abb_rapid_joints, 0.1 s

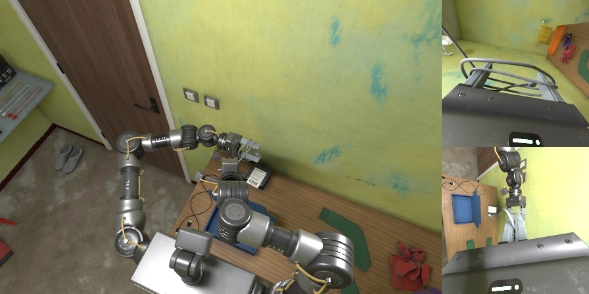R joints 163 14 -84 104 -72 27 -91, 367 17 899, 66 37 -66, 63 21 75, 3. L joints 99 35 -95 100 5 26 -174, 550 -19 714, -2 -100 1, 4 -1 -100, 93. Torso joints 935. Base. Camera -61 -196 1793, 46 25 -85, 41 -91 -5
T_ROB_R: MoveAbsJ [162.9,14.4,-83.7,104.4,-71.6,27.3,-91.4], vmax, fine, tool0;
T_ROB_R: g_MoveTo 3.0;
T_ROB_L: MoveAbsJ [98.6,35.4,-94.5,100.4,5.0,25.9,-174.3], vmax, fine, tool0;
T_ROB_L: g_MoveTo 93.1;
Set_torso [934.7];
Set_base [0.0,0.0,0.0];

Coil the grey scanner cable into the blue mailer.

T_ROB_R: MoveAbsJ [164.3,13.4,-83.8,104.5,-72.6,28.3,-92.5], vmax, fine, tool0;
T_ROB_R: g_MoveTo 0.0;
T_ROB_L: MoveAbsJ [98.2,35.0,-94.7,98.9,4.2,25.9,-172.6], vmax, fine, tool0;
T_ROB_L: g_MoveTo 94.6;
